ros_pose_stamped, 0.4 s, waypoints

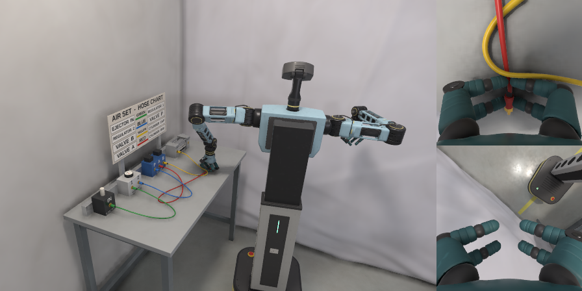R 318 -410 240, 0 0 -100, -50 87 0, 26, tips 19 -21 109, 19 22 109, -19 21 109, -19 -21 109. L 196 460 -11, 0 0 -100, 48 88 0, 1, tips 19 8 106, 19 -9 106, -19 -11 106, -19 11 106. Base. Camera -1480 145 971, 90 14 -42, 17 -98 4
right_pose: {position: {x: 0.3180, y: -0.4105, z: 0.2400}, orientation: {x: -0.257, y: 0.966, z: 0.001, w: 0.000}}
right_gripper: {position: 0.0262}
right_thumb: {thumb_x: 0.0186, thumb_y: -0.0209, thumb_z: 0.1092}
right_index: {index_x: 0.0186, index_y: 0.0215, index_z: 0.1092}
right_middle: {middle_x: -0.0186, middle_y: 0.0211, middle_z: 0.1090}
right_ring: {ring_x: -0.0186, ring_y: -0.0208, ring_z: 0.1091}
left_pose: {position: {x: 0.1965, y: 0.4596, z: -0.0105}, orientation: {x: 0.249, y: 0.968, z: 0.002, w: 0.000}}
left_gripper: {position: 0.0007}
left_thumb: {thumb_x: 0.0186, thumb_y: 0.0082, thumb_z: 0.1064}
left_index: {index_x: 0.0186, index_y: -0.0087, index_z: 0.1062}
left_middle: {middle_x: -0.0186, middle_y: -0.0115, middle_z: 0.1061}
left_ring: {ring_x: -0.0186, ring_y: 0.0113, ring_z: 0.1062}
base: {forward: 0.0000, left: 0.0000, turn_left: 0.000}

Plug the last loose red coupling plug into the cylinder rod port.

right_pose: {position: {x: 0.3183, y: -0.4101, z: 0.2401}, orientation: {x: -0.257, y: 0.966, z: 0.002, w: 0.001}}
right_gripper: {position: 0.0264}
right_thumb: {thumb_x: 0.0186, thumb_y: -0.0213, thumb_z: 0.1085}
right_index: {index_x: 0.0186, index_y: 0.0213, index_z: 0.1090}
right_middle: {middle_x: -0.0186, middle_y: 0.0213, middle_z: 0.1090}
right_ring: {ring_x: -0.0186, ring_y: -0.0211, ring_z: 0.1088}
left_pose: {position: {x: 0.1957, y: 0.4597, z: 0.0007}, orientation: {x: 0.248, y: 0.969, z: 0.000, w: 0.000}}
left_gripper: {position: 0.0006}
left_thumb: {thumb_x: 0.0187, thumb_y: -0.0044, thumb_z: 0.0957}
left_index: {index_x: 0.0186, index_y: 0.0100, index_z: 0.0885}
left_middle: {middle_x: -0.0186, middle_y: 0.0071, middle_z: 0.0893}
left_ring: {ring_x: -0.0186, ring_y: -0.0077, ring_z: 0.0894}
